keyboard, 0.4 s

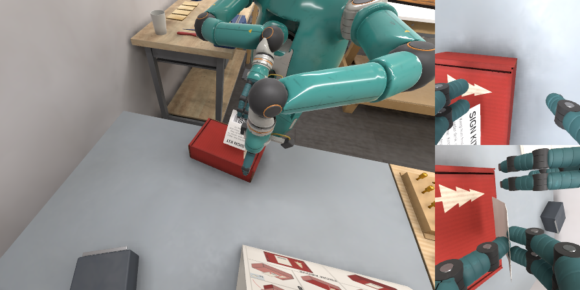R 92 413 460, -32 67 -67, -29 -74 -60, 0, tips 0 -6 145, 12 8 146, -12 8 146. L 110 462 334, 5 99 14, -41 14 -90, 79, tips 0 49 146, 12 -47 147, -12 -47 147. Base. Camera 607, 2 78 63, 100 -2 0

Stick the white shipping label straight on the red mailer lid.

R> a2 f2 B 2 0 0.1
